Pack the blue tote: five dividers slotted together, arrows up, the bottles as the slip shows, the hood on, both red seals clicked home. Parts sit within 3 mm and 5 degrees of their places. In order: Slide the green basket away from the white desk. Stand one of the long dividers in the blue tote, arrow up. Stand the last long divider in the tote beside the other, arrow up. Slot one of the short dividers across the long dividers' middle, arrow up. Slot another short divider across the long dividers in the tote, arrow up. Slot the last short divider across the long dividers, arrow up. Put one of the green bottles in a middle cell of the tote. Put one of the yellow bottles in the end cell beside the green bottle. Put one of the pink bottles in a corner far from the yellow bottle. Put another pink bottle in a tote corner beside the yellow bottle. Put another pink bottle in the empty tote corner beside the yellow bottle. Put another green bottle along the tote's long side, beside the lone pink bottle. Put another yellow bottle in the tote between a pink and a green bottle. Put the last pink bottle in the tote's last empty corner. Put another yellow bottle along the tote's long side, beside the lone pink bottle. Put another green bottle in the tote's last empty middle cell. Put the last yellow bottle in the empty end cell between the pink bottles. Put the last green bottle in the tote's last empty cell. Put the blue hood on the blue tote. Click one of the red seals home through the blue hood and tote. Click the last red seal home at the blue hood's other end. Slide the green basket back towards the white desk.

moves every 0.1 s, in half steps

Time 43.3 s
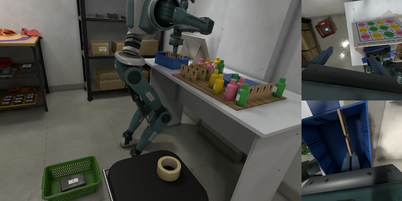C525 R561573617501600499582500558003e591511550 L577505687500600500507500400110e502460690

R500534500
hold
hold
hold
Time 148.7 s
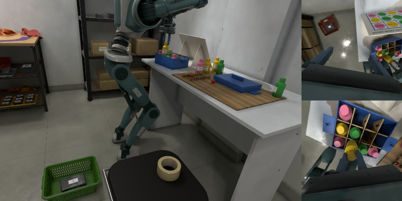C525 R540551611501600500591499458025e574475549 L558505700500600500506500400110e483460704

R501522502
R501526502
R500538500
R499550498
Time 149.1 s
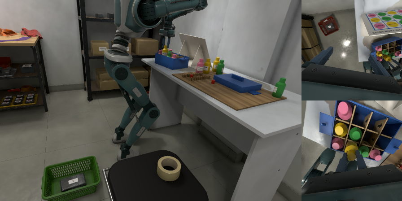C525 R540556612501600500591499458025e574478550 L558505700500600500506500400110e483460704

R499556498
R500552500500500500515e500522513
R500532500
hold
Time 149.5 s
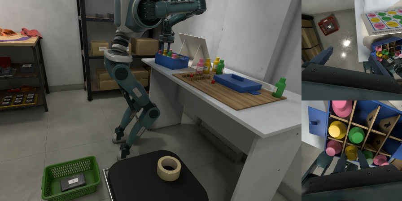C525 R540567611501600500591499458038e574483552 L558505700500600500506500400110e483460704

hold
hold
hold
R504464498500502500500
R512432492502506499500
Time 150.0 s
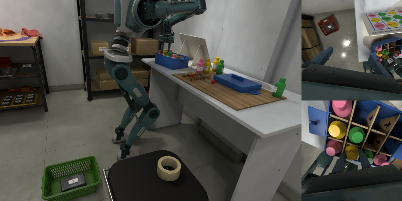C525 R540567611501600500591499458040e574482552 L558505700500600500506500400110e483460704

R543436465507518496500
R574460435512530494504
R594482416517538489500
R599492413516540487500
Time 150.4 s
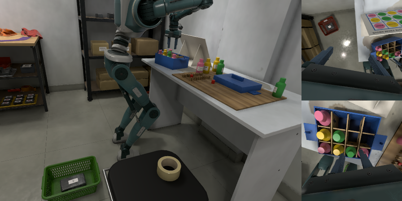C525 R554555600507599508581499441044e576475531 L558505700500600500506500400110e483460704

R601498412515542486500e487498370
R603498411515542486500e475500373
R600498410512542485500
R602496409511542483500
